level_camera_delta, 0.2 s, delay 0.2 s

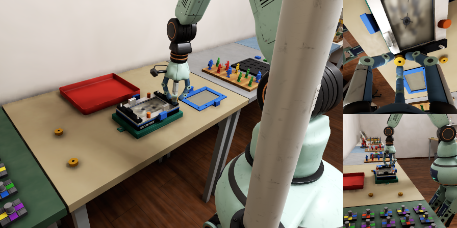R 46 430 760, 0 100 0, 9 0 100, 30, tips 0 -23 146, 20 11 146, -20 12 146. Base. Camera 509, 4 55 83, 100 -8 0

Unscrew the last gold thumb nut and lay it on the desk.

R500500500500610500501t500501500i500500500m501500500
